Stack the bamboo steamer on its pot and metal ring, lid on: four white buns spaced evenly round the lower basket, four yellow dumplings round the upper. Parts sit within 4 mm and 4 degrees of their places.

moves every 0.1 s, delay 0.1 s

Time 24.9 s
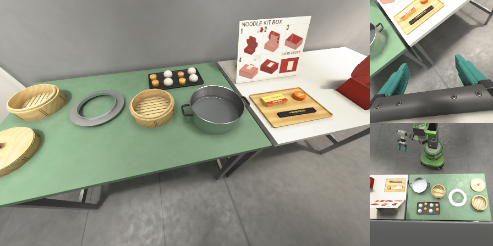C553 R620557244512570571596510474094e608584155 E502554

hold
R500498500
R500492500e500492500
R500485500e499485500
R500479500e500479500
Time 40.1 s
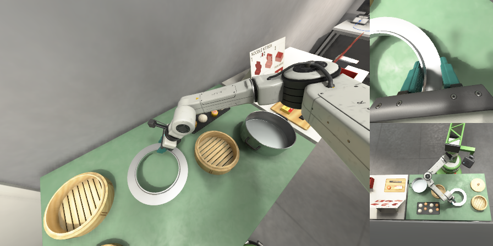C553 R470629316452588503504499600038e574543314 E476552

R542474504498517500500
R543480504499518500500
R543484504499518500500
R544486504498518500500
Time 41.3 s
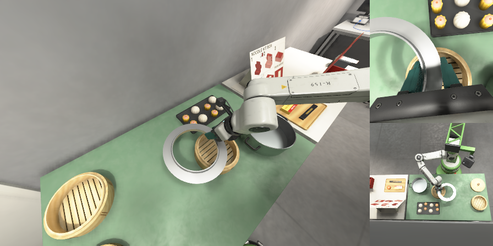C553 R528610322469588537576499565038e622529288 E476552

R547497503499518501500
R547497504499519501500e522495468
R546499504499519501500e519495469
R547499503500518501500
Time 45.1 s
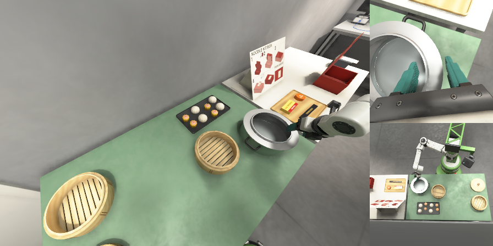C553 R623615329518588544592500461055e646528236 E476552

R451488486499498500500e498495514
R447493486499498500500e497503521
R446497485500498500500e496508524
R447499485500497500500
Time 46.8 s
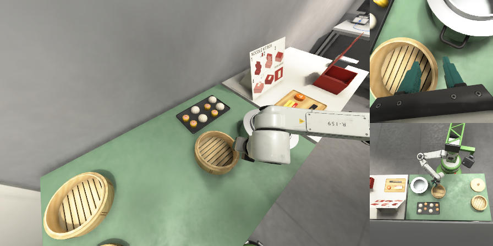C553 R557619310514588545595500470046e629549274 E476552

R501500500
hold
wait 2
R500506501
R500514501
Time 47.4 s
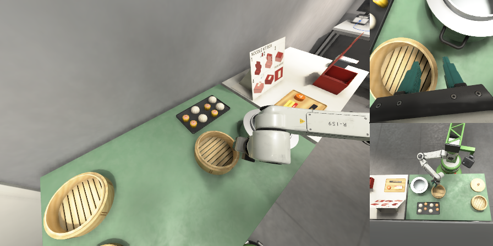C553 R557619310514588545595500470046e630549274 E476552

R500521501
R500525500
R500524499
R500519499
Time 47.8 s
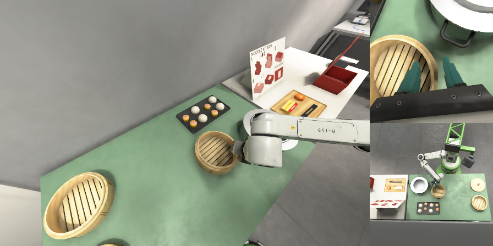C553 R557626310514588545595500470046e629554273 E476552

R500514500
R501510500
hold
hold
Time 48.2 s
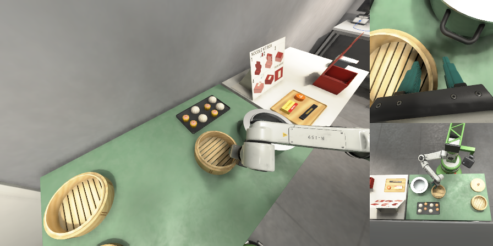C553 R557634310515588545595500470046e628558272 E476552

R499500500500500501492
hold
hold
hold
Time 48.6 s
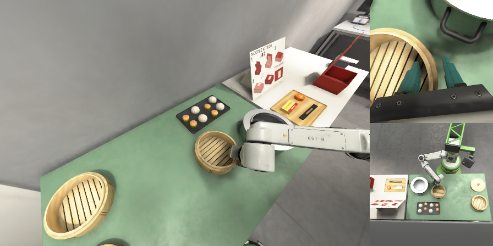C553 R557635310514588545595501470046e628558272 E476552

hold
R500499500500500500492
hold
R500500500500500500492
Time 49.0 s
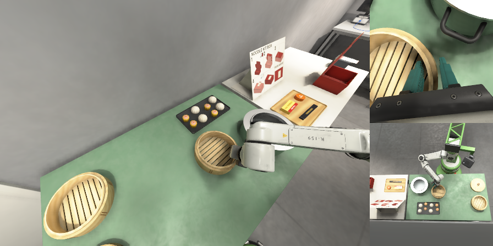C553 R557634310514588545595501470030e628558272 E476552

hold
R500500499500500500492
hold
R500500500500500500492
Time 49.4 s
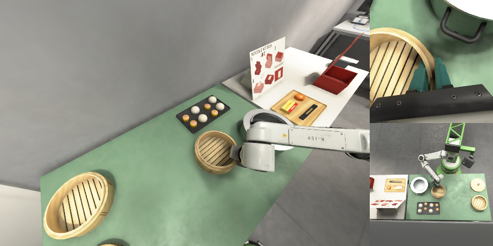C553 R557635310514588545595501470019e628558272 E476552

hold
R500500500500500500492
hold
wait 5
R500491500
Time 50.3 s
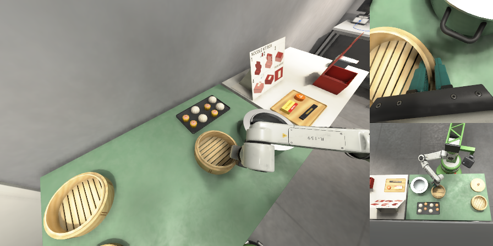C553 R557634310514588545595500470018e628558272 E476552

R500480500
R499466500
R501456501
R507451502e509466500
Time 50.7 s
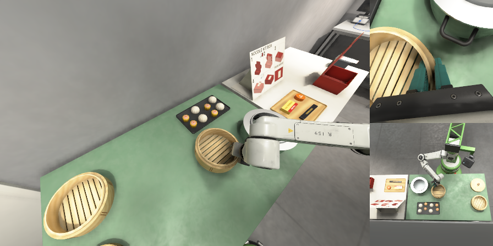C553 R557626310514588545595500470018e629554273 E476552

R515452505
R527460510
R538469514
R546478517500501500500
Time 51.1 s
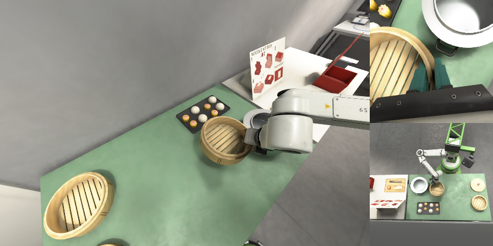C553 R564607312514589544595500470018e635538269 E476552

R548485518
R550491518
R551495518
R551499518501501501500
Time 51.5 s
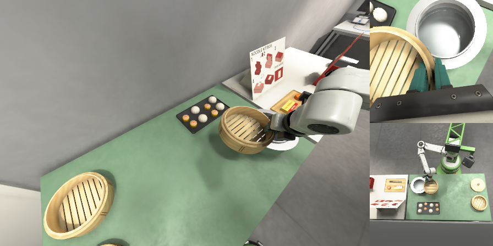C553 R584600320515589544595500469018e643527250 E476552

R550503518
R549506517e503497481
R546508516
R538507513501501500500
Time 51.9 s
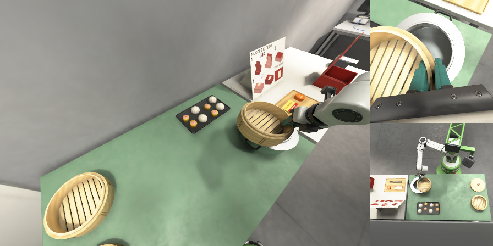C553 R606601328514589544595500469018e646524239 E476552

R526507509
R513504505
hold
hold
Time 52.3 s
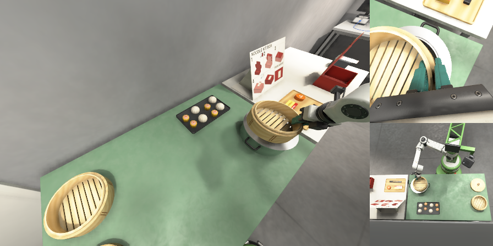C553 R619604332515588544595500468018e646526236 E476552

hold
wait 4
R499498500
hold
hold
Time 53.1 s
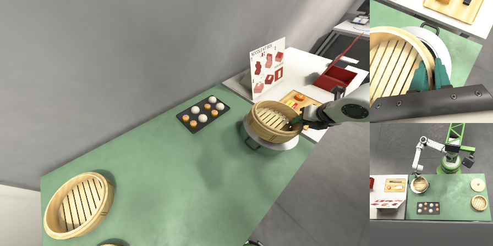C553 R618604332515588545595500468018e646526236 E476552

hold
R507503502
R514507504
R515514504
R511518503
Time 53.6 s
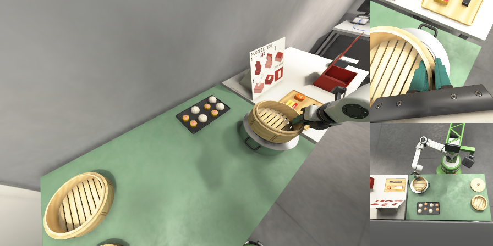C553 R621605333515588544595500468018e646527236 E476552

R506517501
R501512500500500500518
R499506500
hold
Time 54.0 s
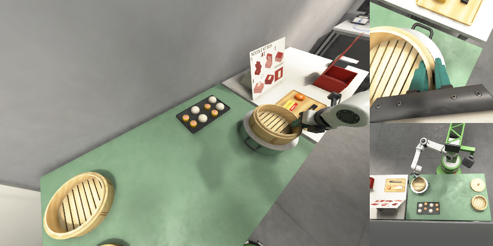C553 R624612334515588544595500468018e646532236 E476552

hold
hold
hold
hold
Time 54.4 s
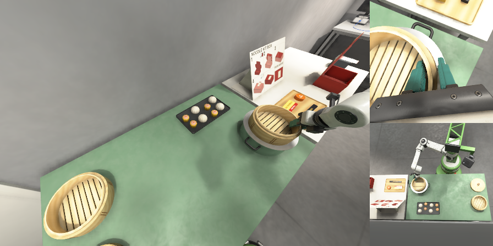C553 R624613334515588544595500468033e646532237 E476552

hold
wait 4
R501500499
hold
hold
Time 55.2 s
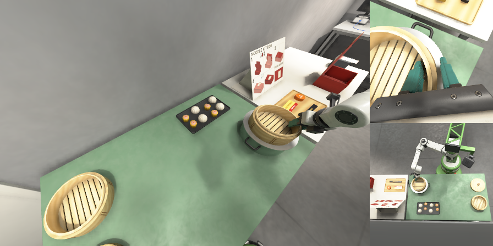C553 R624613334515588544595500468036e646532236 E476552

hold
R500490500
R499480501500500500524
R496468504
R490461509500499500500
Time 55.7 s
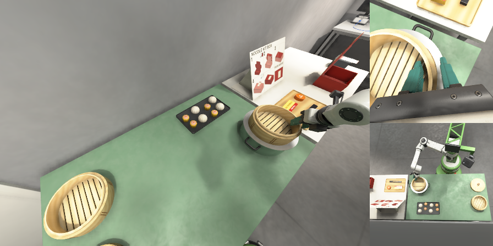C553 R624609334515588544595500468036e646529236 E476552

R478467519500498500500
R466479529500498500500
R459489534500497500500
R458494535500496500500
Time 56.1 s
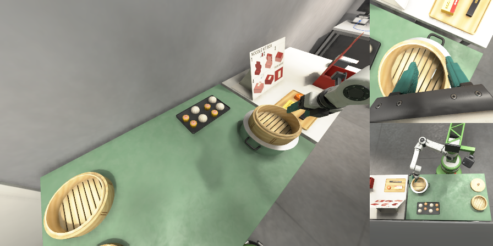C553 R615595342514588545595500470060e644522245 E476552

R458499536501496500500
R458502536501496500500
R458505535501496500500
R458508535501496500500
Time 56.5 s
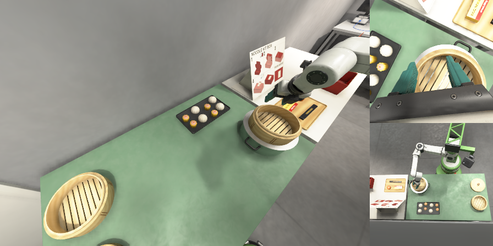C553 R597594357511588546597500476060e637523265 E476552

R458512534500496500500
R459514534500496500500
R461518533501496500500
R462521532501496500500
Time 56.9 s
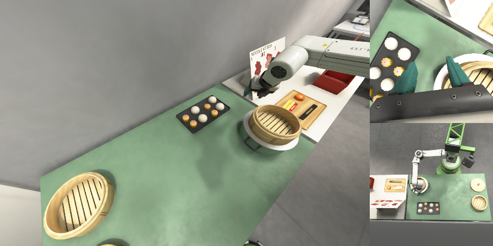C553 R578599373508588546598500481060e626528284 E476552

R463526530501496500500
R465530529501496500500
R470535526501497500500
R474537522501498500500
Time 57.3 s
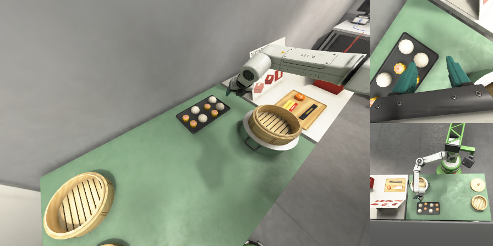C553 R562611386506588547599500487060e611537298 E476552

R482533515501498500500
R489525509
R496514504
hold
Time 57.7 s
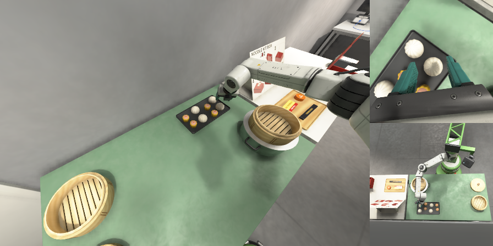C553 R554625393504588548599500490060e600546304 E476552

hold
R500499500
hold
hold
R500509500500499500500
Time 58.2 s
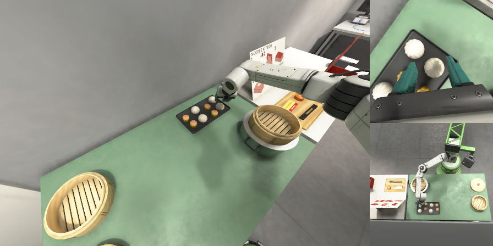C553 R553626393504588548599500490060e599547304 E476552

R501519500500497500500
R500526500
R500526500500499500497
R500521499500499500496
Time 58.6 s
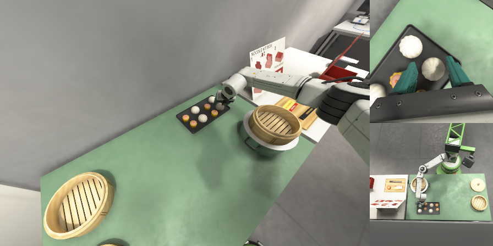C553 R553635394503588548600500493060e597551303 E476552

R501513500
R500506500
R500502500500500500497
hold
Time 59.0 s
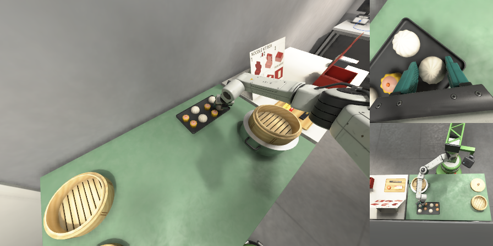C553 R554640394503588548600500493054e596555303 E476552

hold
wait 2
R500500499500500500497
R500500499500500500496
R500500500500500500509
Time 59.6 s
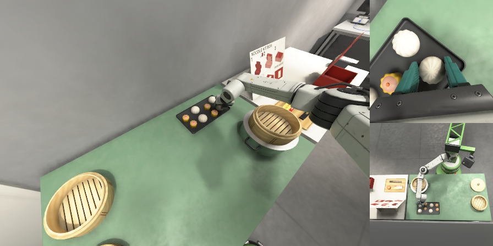C553 R554640394503588548600501493052e596555303 E476552

R500500500500500500497
R500500500500500500496
R500500500500500500509
hold
hold
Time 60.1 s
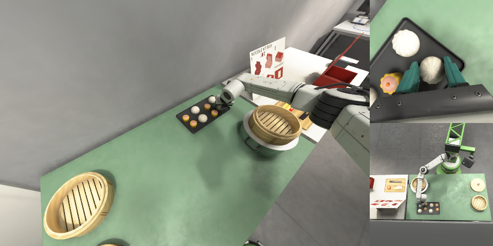C553 R554640394503588548600500493050e596555303 E476552

R500499500500500500497
hold
R500498500
R500497500
hold
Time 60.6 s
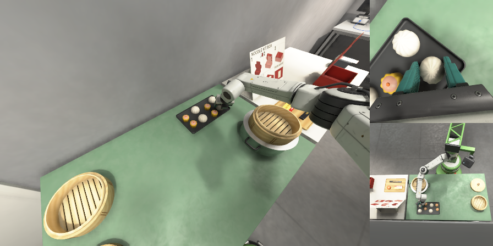C553 R554639394503588548600500493049e596555303 E476552

R500499500500500500496
R500500500500500500509
R500500500500500500497
R499499500500500500496
R499499500500500500509
hold
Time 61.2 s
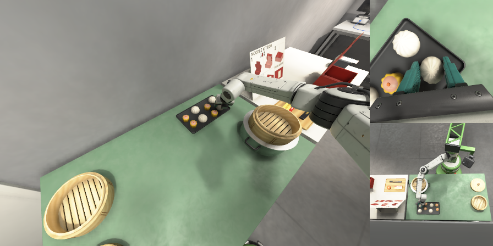C553 R554639394503588548600500493048e596555303 E476552

R501500499500500500497
R500500499500500500496
R500499500500500500509
hold
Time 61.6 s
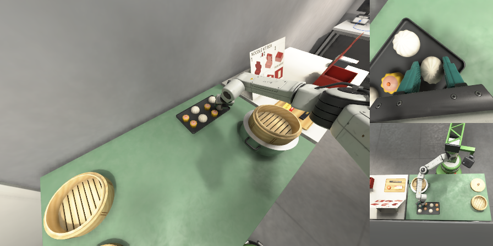C553 R554639393503588548600500493047e596555303 E476552

hold
hold
hold
hold
R500492499
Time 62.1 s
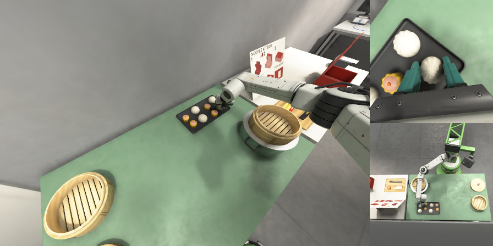C553 R554639394503588548600500493047e596555303 E476552

R501481499
R504468497
R508459494500502500500
R514453489500503500500
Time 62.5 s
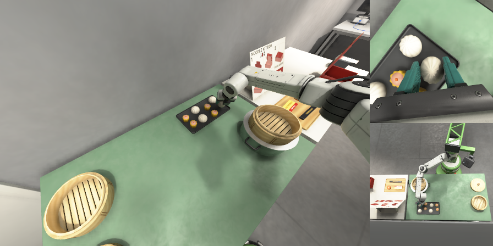C553 R555629393503587548600500493047e599550303 E476552

R519453484500503500500
R525457480500503500500
R529462476499503500500e530470480
R533466473499504500500e532471475
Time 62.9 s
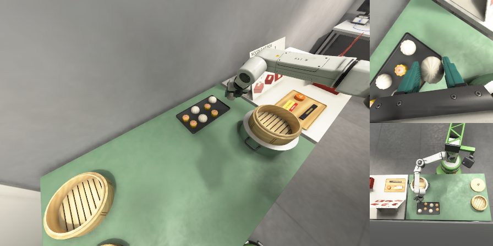C553 R564610385505587549599500488047e611538297 E476552

R535470471499504500500e532477471
R537475470500504500500
R539479468500503500500
R541485467499503500500
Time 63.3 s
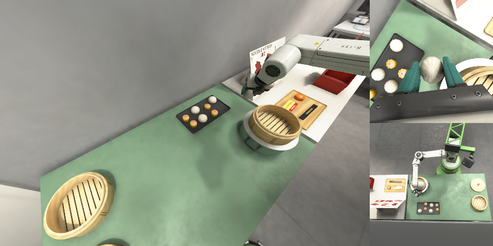C553 R579597373508587548599500483047e625527285 E476552

R541489466499504500500
R540498466
R538506468500503500500
R530511476
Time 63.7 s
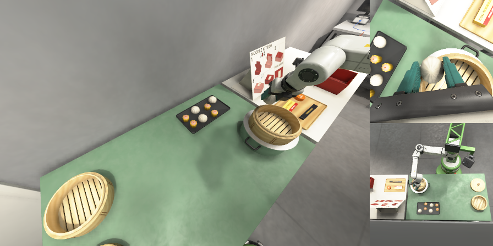C553 R597595358510587547598500479047e636523267 E476552

R519513485
R509509493
R503503497
hold
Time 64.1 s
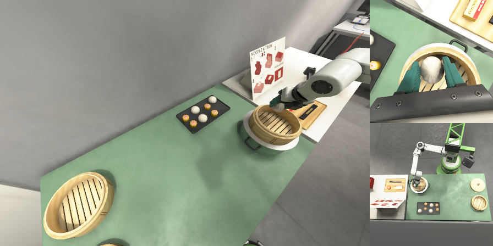C553 R604599352511587547597500477047e641525258 E476552

R500500500
hold
R499505500
R499512500
R500520500
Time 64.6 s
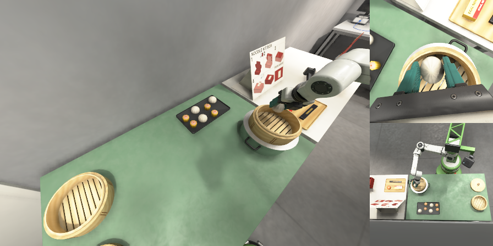C553 R604600352511587547597500477047e641525258 E476552

R500524500
R500523500
R500519500
R500514500
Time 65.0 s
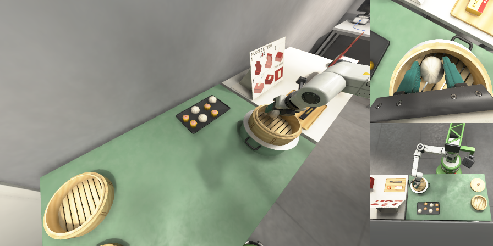C553 R604609352511587547597500477047e640532259 E476552

R500510500500500500512
R499505499
hold
R500500500
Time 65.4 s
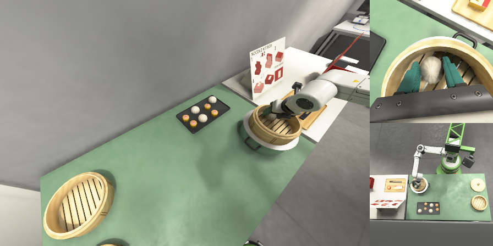C553 R604614352511587547597500477047e640535259 E476552

hold
hold
hold
hold
R500491500
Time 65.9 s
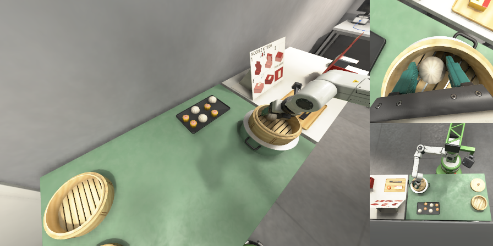C553 R604614352511587547597500477059e640535260 E476552

R500482500
R500469499
R497461500
R484461503499499500500
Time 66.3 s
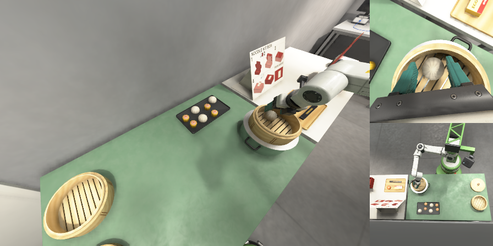C553 R603604352511587547597500477059e640530259 E476552

R470469506498497501500
R458481508496495501500
R452493509495495501500
R450502510495494501500
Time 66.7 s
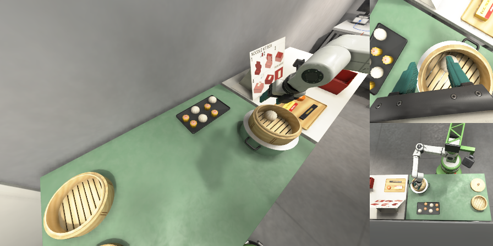C553 R592593355508589545598500481059e637522265 E476552

R450508510496494500500
R451512509496494500500
R451514509495494501500
R453516509495494501500
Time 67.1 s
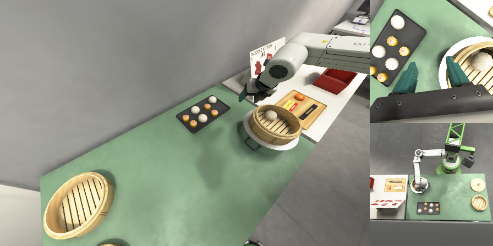C553 R568597359504592538600500491059e627524282 E476552

R453519509496494500500
R454522508496494500500
R455523508496494500500
R457526508495494500500
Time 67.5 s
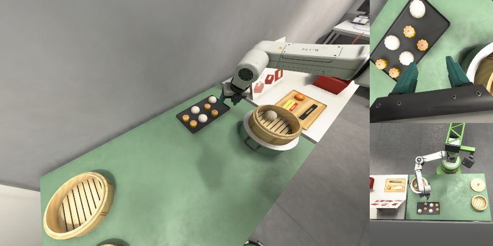C553 R547606363500595532600500500059e614529296 E476552

R459529507495494500500
R463531506496495500500
R467531506498496500500
R476528505499497500500
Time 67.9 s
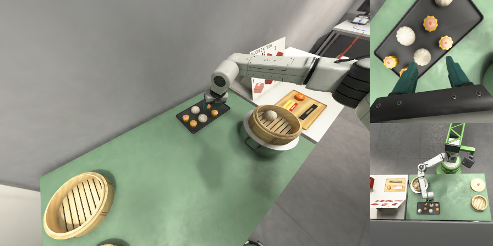C553 R530619366498597525600500508059e598538306 E476552

R485521503
R493511501
hold
hold
